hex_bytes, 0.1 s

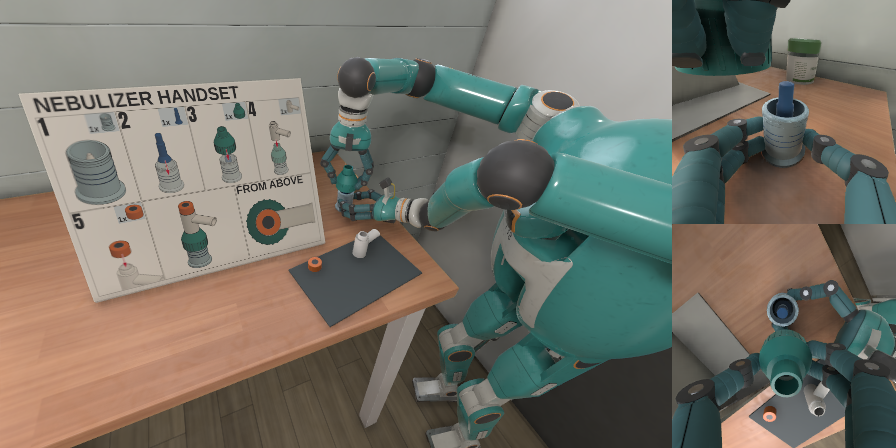R 52 403 644, 0 100 1, 99 0 -12, 42, tips 0 -29 145, 12 31 146, -12 29 146. L 67 493 682, -83 25 51, 52 0 85, 35, tips 0 26 144, 12 -26 146, -12 -25 146. Base. Camera 520, 4 65 76, 100 -7 0

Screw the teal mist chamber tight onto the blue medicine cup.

800800800800800800C92800800800800800800800800800800800800800800800D6D800800800800800800800800800800800800
